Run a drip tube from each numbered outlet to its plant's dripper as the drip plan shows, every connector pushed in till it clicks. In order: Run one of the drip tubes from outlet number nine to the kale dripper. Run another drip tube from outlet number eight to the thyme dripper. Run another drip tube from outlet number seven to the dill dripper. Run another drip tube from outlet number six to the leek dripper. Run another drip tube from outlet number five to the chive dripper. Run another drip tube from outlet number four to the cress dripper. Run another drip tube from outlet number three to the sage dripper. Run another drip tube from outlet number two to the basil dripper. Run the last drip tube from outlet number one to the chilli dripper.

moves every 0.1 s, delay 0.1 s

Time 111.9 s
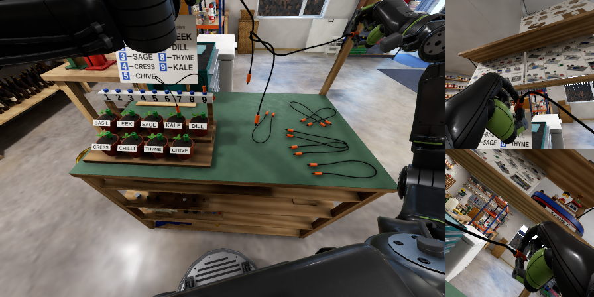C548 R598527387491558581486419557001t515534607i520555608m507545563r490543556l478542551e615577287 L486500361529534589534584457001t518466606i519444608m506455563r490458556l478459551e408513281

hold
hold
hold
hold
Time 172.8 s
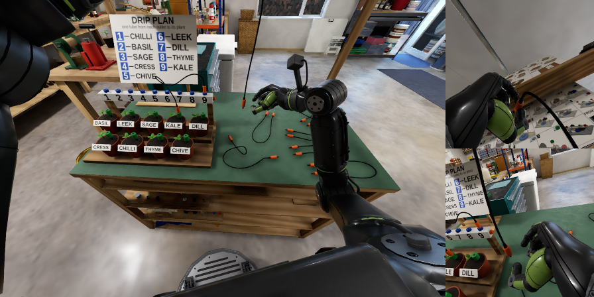C548 R526572363425563520523496597019t517523606i517571608m506544574r490540566l479539560e583606295 L507456381531500595500600500002t518467607i518444608m506455563r489457556l478458550e438511289

R499499499
R494499501500500498500
R485498504499500495500
R482497505499500495500
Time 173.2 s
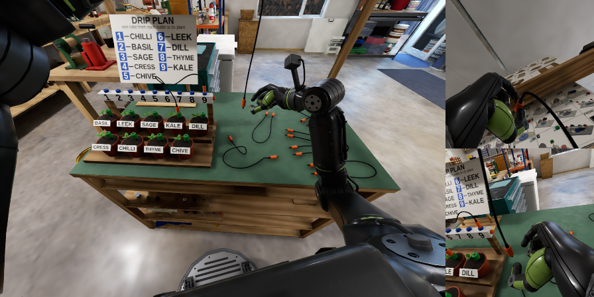C548 R523572364427565520523496597019t517523606i517571608m506544574r490540566l479539560e581605298 L507456381531500595500600500002t518467607i518444608m506455563r489457556l478458550e438511289

R484498504
R490498501
R495498499
hold
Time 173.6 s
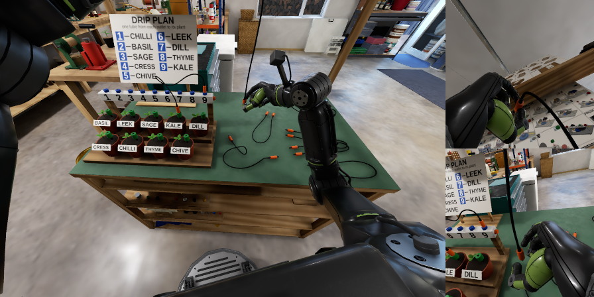C548 R519572365428567520523496597019t517523606i517571608m506544574r490540566l479539560e579603300 L507456381531500595500600500002t518467607i518444608m506455563r489457556l478458550e439511289

hold
hold
hold
R499500500t501505500i501495500
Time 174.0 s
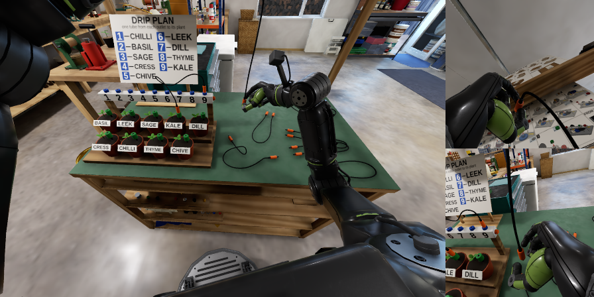C548 R518572365428567520523496597019t517523606i517571608m506544574r490540566l479539560e578603301 L507456381531500595500600500002t518467607i518444608m506455563r489457556l478458550e439511289

R500500501
R500500501i500495500
Rt500502500i500495500
Ri501495500
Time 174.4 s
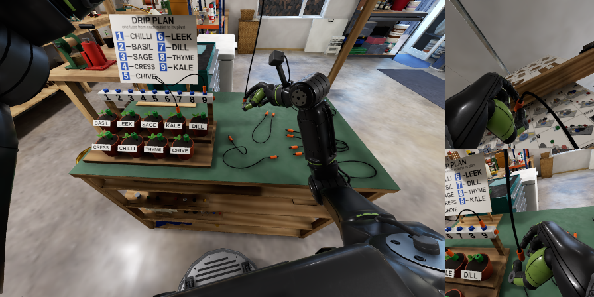C548 R519572366428567520523496597012t518528606i517566608m506544574r490540566l479539560e578604301 L507456381531500595500600500002t518467607i518444608m506455563r489457556l478458550e439511289

Rt500502500i501495500
Rt500503500i500495500
Rt500504500i500495500
Rt500504500i500495500
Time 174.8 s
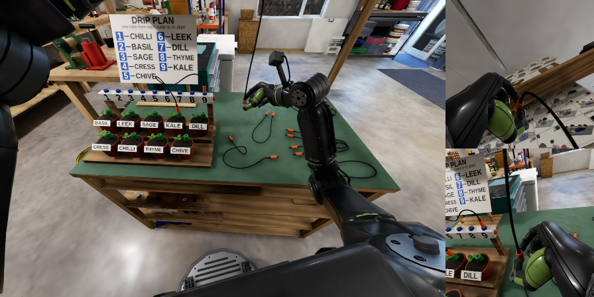C548 R519572366428567520523496597006t517530606i518560608m506543574r490540566l479539560e578604301 L507456381531500595500600500002t518467607i518444608m506455563r489457556l478458550e439511289

Rt500504500i501495500
Rt500500499i500499499
Rt501502498i501496497m500500499r500500498l500500499
Rt501506496i501494495m500500497r500500497l500500497
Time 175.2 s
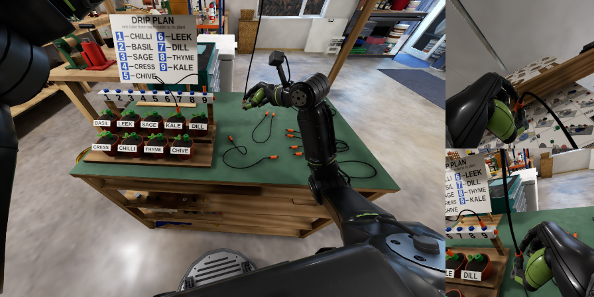C548 R519572366428567520523496597003t517532607i518557608m506543574r490540566l479539560e578604301 L507456381531500595500600500002t518467607i518444608m506455563r489457556l478458550e439511289

Rt501507497i501493496r500500497l501500497
Rt500507497i501492496m500500497r500500497l501501497
Rm500500497r500500497l501501497
Rt500505497i501494497r500500498l500500499
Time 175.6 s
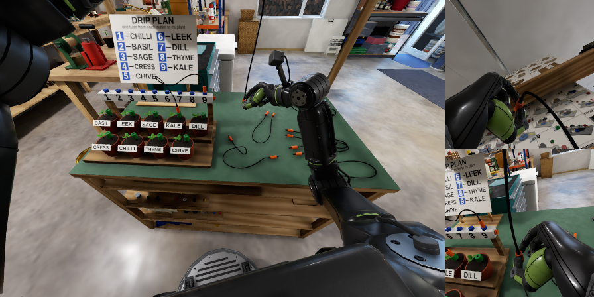C548 R519572366428567520523496597002t518533606i518557608m506544570r490540562l479540556e578604301 L507456381531500595500600500002t518467607i518444608m506455563r489457556l478458550e439511289

Rt500502499i500498499m500500501r500500501l500499501
Rt500499500i500501500m500500502
Rt500496500i500503499
Rt500494500i499505499r500500501
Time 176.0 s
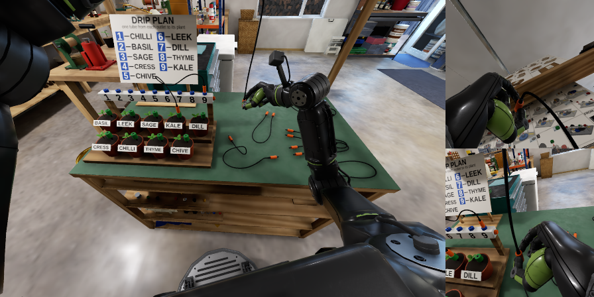C548 R519572366428567520523496597003t518533607i518558608m506544571r490540562l479539556e578604301 L507456381531500595500600500002t518467607i518444608m506455563r489457556l478458550e439511289

Rt500494501i499508500m500500502r500500502l500500502
Rt499499500i499506500
Ri500503500m500500502r500500502
Rm500500502l500500502
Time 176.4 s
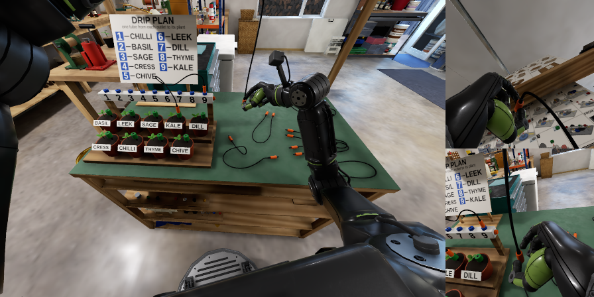C548 R519572366428567520523496597012t517527607i517566607m506544573r490540564l479539558e578604301 L507456381531500595500600500002t518467607i518444608m506455563r489457556l478458550e439511289

hold
hold
Rr500501501
hold
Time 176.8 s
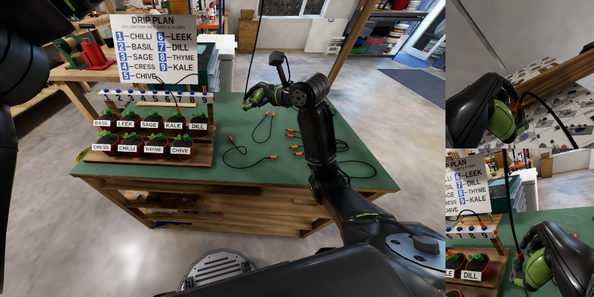C548 R519572366428567520523496597011t517528606i518566607m506543574r490540565l479539560e578604301 L507456381531500595500600500002t518467607i518444608m506455563r489457556l478458550e439511289

hold
hold
R498500499t500505500i500495500
R496502499
